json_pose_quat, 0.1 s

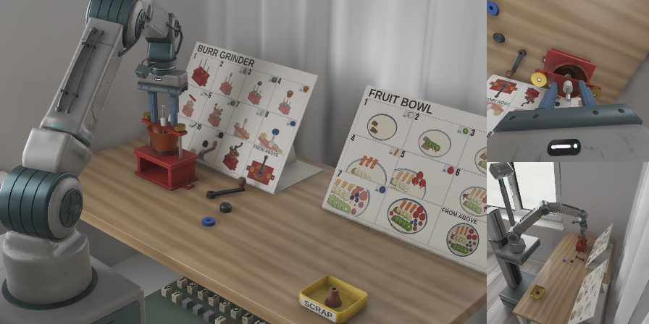R 598 324 159, 0 0 -100, -41 91 0, 42. Camera -546 -1069 858, 65 64 -41, 70 -71 1
{"arm": {"position": [0.598, 0.324, 0.159], "rotation": [0.001, -0.207, 0.978, 0.001], "gripper": 0.042}}

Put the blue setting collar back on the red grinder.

{"arm": {"position": [0.598, 0.324, 0.162]}}
